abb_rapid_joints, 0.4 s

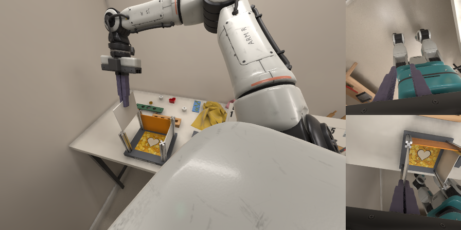R joints -47 142 39 77 -33 81 86, 496 -249 259, -13 31 -94, -93 -37 0, 2. L joints 107 32 -80 115 131 -101 -89, 259 94 278, -34 0 -94, 0 -100 0, 34. Torso joints 355. Base. Head -53 42. Camera 120 -67 531, 45 -59 -67, -80 -60 0
T_ROB_R: MoveAbsJ [-46.7,142.5,39.0,77.0,-32.7,81.2,85.9], vmax, fine, tool0;
T_ROB_R: g_MoveTo 1.9;
T_ROB_L: MoveAbsJ [106.7,31.7,-80.2,115.3,131.4,-100.6,-89.4], vmax, fine, tool0;
T_ROB_L: g_MoveTo 34.5;
Set_torso [354.7];
Set_base [0.0,0.0,0.0];
Set_head [-53.1,42.0];

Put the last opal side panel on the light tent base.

T_ROB_R: MoveAbsJ [-47.1,142.3,38.7,77.6,-32.9,80.2,85.9], vmax, fine, tool0;
T_ROB_R: g_MoveTo 0.0;
